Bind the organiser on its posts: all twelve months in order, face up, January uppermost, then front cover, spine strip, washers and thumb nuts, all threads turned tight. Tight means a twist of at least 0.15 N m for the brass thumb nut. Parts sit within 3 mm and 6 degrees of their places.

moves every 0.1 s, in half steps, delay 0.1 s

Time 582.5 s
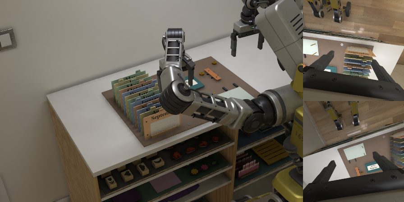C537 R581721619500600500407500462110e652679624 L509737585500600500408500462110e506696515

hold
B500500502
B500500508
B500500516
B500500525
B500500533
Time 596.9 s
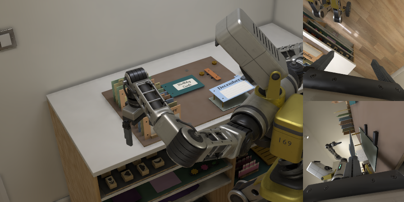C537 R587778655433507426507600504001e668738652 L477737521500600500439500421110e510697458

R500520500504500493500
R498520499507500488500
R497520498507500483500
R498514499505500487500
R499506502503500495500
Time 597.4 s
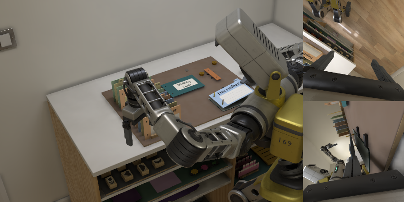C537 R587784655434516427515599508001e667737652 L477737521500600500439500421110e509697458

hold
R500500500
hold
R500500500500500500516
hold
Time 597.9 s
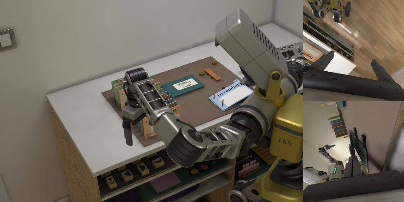C537 R587784655434518427517598509002e667737652 L477737521500600500439500421110e509697458

hold
hold
R500502500503500499500
R502506501508500498500
R506510506514498496500
R511512513520498493500
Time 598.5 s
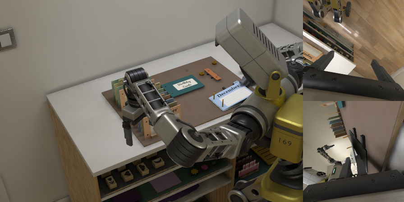C537 R587785655435521427518598512017e668737652 L477737521500600500439500421110e509697458

R519508523520498493500
R528496532512498495500
R525480533507500499500
R515462522505500503500
R494458506508498509500
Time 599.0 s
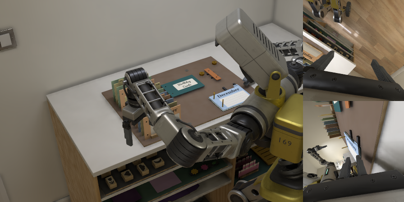C537 R592785662437534430522594525017e670737650 L477737521500600500439500421110e509697458

R465466489514496515500
R444476477521496519500
R433482469526494524500
R427484466527494525500
R425486467527496525500
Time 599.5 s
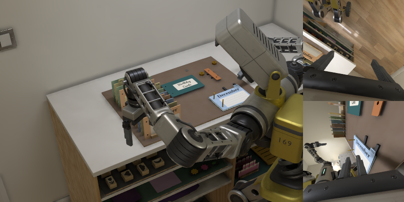C537 R582776659434535434507591541017e670737649 L477737521500600500439500421110e509697458

R426486465527496525500
R425488462529494526500
R425490462529494526500
R426494460528494523500
R427494459529494521500
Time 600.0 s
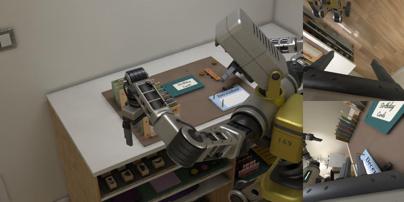C537 R561773649429536440484575564017e665736654 L477737521500600500439500421110e510697458

R427494459529496521500
R426494460530496524500
R424494459530494524500e447488529
R427494459529494521500e438484529 Le500496500
R428496457529496521500
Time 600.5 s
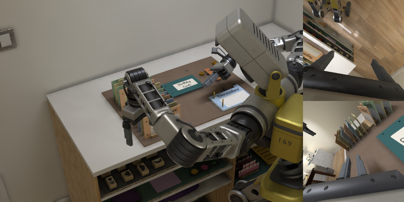C537 R540771637424537446466549581017e652734662 L477737521500600500439500421110e509696458

R430496458531496522500
R430498458531496522500
R429498460529496521500
R430498461528496520500
R436502464523498516500
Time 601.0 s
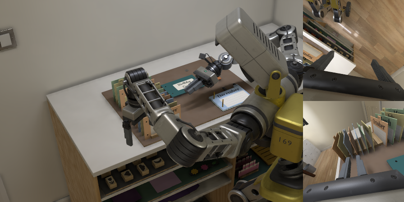C537 R520770626419536453456516588017e632732668 L477737521500600500439500421110e510696458

R444508468516500512500
R450512474508500507500
R457514478
R466514483
R477510487
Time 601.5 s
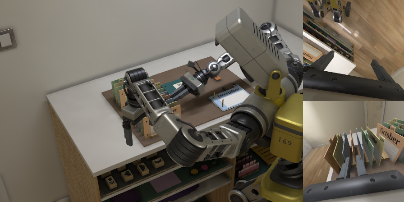C537 R505772617417534456454500589017e612728669 L477737521500600500439500421110e510696458

R488504493
R497502498
hold
hold
R500500500502500501483
hold
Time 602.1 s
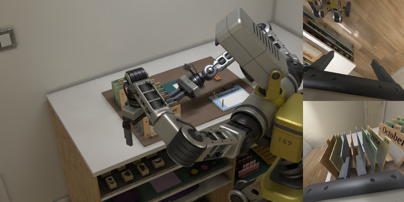C537 R502774615417534457454500589017e608728668 L477737521500600500439500421110e510696458

R500500500500500500500
hold
R502494501
R503484502
R507466504
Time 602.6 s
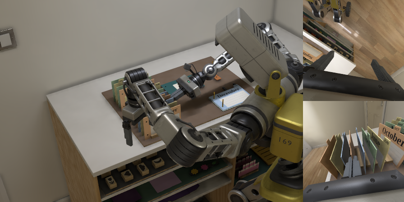C537 R502773616417534457454500589001e608728668 L477737521500600500439500421110e510696458

R512448507497500498500
R520436514491500495500
R531432522484502491500
R540436532477502487500
R546446540472502484500
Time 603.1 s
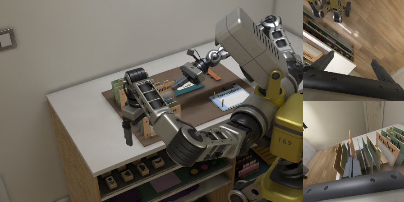C537 R508757619418534454455510589001e616719668 L477737521500600500439500421110e510696458

R553460548468502484500
R558474556468502484500e572522495
R560482560469502482500
R560484560469500482500
R562488561469500482500
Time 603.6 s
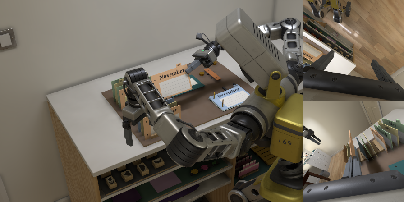C537 R523749634422532446461543582001e636723667 L477737521500600500439500421110e510696458

R562488561468500484500
R563494554468500484500
R566506546469500482500
R568520534470500481500
R570534523470500481500
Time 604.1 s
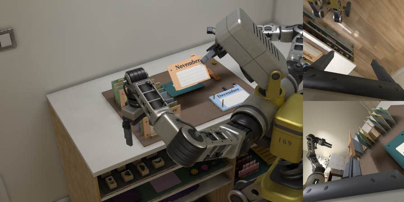C537 R541748649427527437470571564001e649729663 L477737521500600500439500421110e510696458

R571544517470500481500
R573546514470500481500
R573546514470500483500
R574546515469500482500
R573544514470498481500
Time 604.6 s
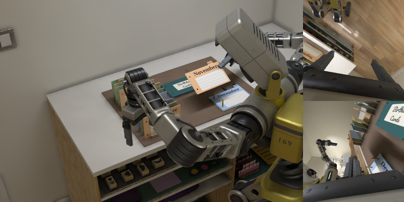C537 R562760653431519430485590540001e660735657 L477737521500600500439500421110e510696458

R573544514470498481500
R572542511469500482500
R570538505470502483500
R561536502475502483500
R547534499480502486500
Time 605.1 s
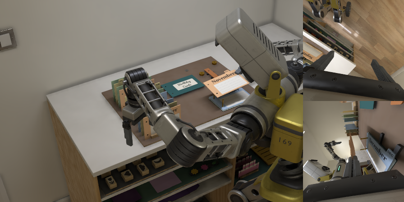C537 R582771656433510426501599512001e667737652 L477737521500600500439500421110e510696458

R530530496489502491500
R513522498495500497500
R503514499498500499500
hold
hold
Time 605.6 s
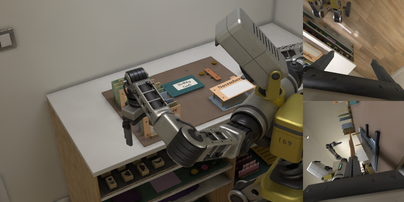C537 R587777655433507427507600504001e668737651 L477737521500600500439500421110e510696458

hold
R498504499
R497510501
R499514502
R500516500501500498500
R499516497503500495500
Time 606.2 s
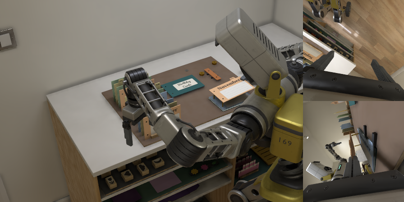C537 R587779655432508427507600504001e667737652 L477737521500600500439500421110e510696458

R498518499506500490500
R497516498507500488500
R497514498508500486500
hold
R500502500
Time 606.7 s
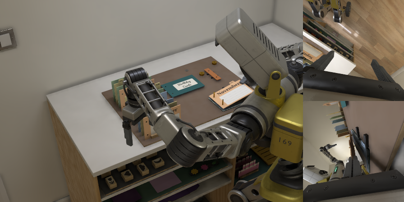C537 R586784655434518427517598509001e668737652 L477737521500600500439500421110e510696458

hold
hold
R500500500500500500516
hold
hold
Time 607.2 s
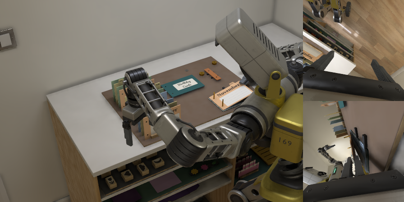C537 R586784655434519427517598510017e668737652 L477737521500600500439500421110e510696458

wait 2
R501504503504500498500
R504510505511498497500
R512512511515498497500
R519512520518498496500
R525498528513498498500
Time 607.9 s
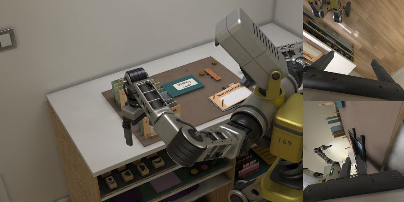C537 R587786656435525428519597517017e668737651 L477737521500600500439500421110e510696458

R528482532505500498500
R515468527506500501500
R493460517509498505500
R462466506514496512500
R436480500521494519500
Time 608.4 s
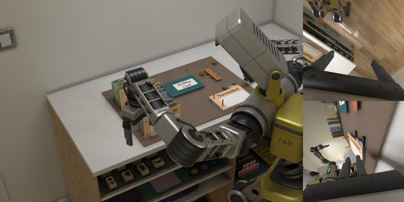C537 R591780663435532430519595526017e670737650 L477737521500600500439500421110e510696458

R420488496527492522500
R414492493529492521500
R414492493529494521500
R413492495528494523500
R412492494528494523500
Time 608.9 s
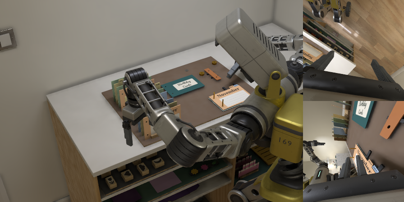C537 R570776662434536434498587549017e662736656 L477737521500600500439500421110e510696458

R413494492528496523500
R414494490528496523500
R415492488531496522500
R413492487531496522500
R413492487529496521500
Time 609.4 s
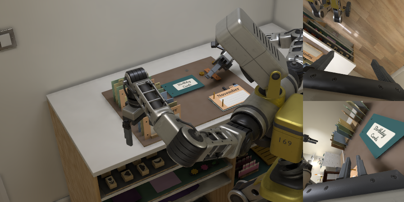C537 R546774660429539441478567571017e649734663 L477737521500600500439500421110e510696458

R414494490529496521500e443494516
R415492488529496521500e441492515
R414492486529496521500e442498513
R416494487528496523500e440504509
R417494485528496523500
